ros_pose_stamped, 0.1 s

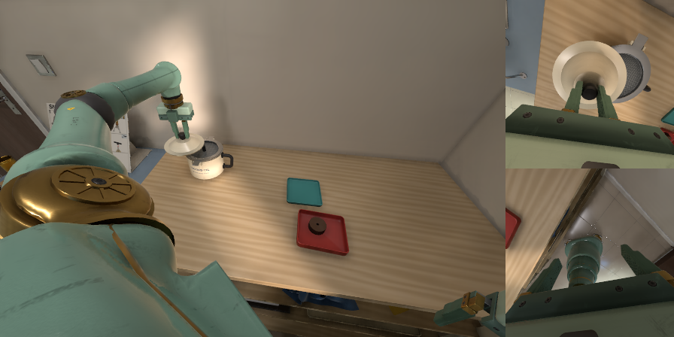R 383 -152 189, 0 0 -100, 0 -100 0, 110. L 334 719 178, -1 0 -100, 74 -68 -1, 27. Base. Head 48 42. Camera 107 63 578, 50 55 -67, 74 -67 0
right_pose: {position: {x: 0.3827, y: -0.1515, z: 0.1895}, orientation: {x: 1.000, y: 0.000, z: 0.000, w: 0.000}}
right_gripper: {position: 0.1100}
left_pose: {position: {x: 0.3339, y: 0.7194, z: 0.1777}, orientation: {x: -0.916, y: -0.401, z: 0.004, w: 0.003}}
left_gripper: {position: 0.0267}
base: {forward: 0.0000, left: 0.0000, turn_left: 0.000}
head: {pan: 0.836, tilt: 0.731}

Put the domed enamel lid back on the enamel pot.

right_pose: {position: {x: 0.3823, y: -0.1519, z: 0.1895}, orientation: {x: 1.000, y: 0.000, z: 0.000, w: 0.000}}
left_pose: {position: {x: 0.3373, y: 0.7216, z: 0.1778}, orientation: {x: -0.912, y: -0.410, z: 0.002, w: 0.005}}
left_gripper: {position: 0.0146}
base: {forward: 0.0001, left: -0.0001, turn_left: -0.001}
head: {pan: 0.834, tilt: 0.732}
